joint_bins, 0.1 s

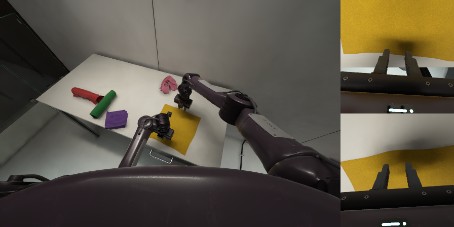R joints 63 3 -79 32 -66 -25 -40, 604 -87 939, 9 -3 -100, -50 -87 -2, 32. L joints 1 -5 -17 91 -62 -95 53, 387 36 940, 1 0 -100, -45 -89 -1, 31. Torso joints 945. Base. Head 0 58. Camera 125 0 1641, 53 0 -85, 0 -100 0

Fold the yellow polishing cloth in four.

128 126 127 125 129 129 124 74 127 127 128 127 128 127 128 71 128 128 128 128 128 128
